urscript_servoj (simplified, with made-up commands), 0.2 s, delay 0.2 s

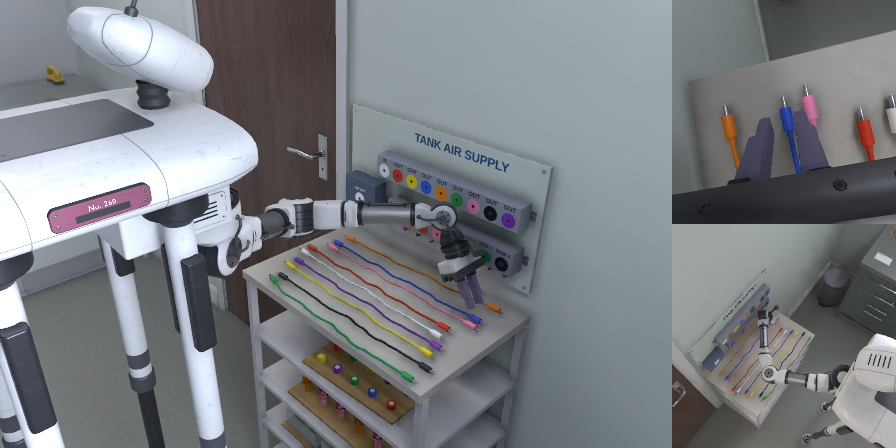R joints -29 74 84 83 -92 -70 40, 809 -240 55, 1 -51 -86, -100 -1 -1, 22. Torso joints 664. Base. Camera -256 -932 924, 59 66 -47, 75 -66 0
servoj([-0.5069, 1.2966, 1.4580, 1.4486, -1.6141, -1.2199, 0.6984])
rq_move(204)
set_torso([0.664])
set_base([0.000, 0.000, 0.0000])

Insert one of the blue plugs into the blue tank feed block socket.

servoj([-0.4978, 1.2577, 1.4759, 1.4303, -1.5833, -1.1948, 0.7140])
rq_move(211)
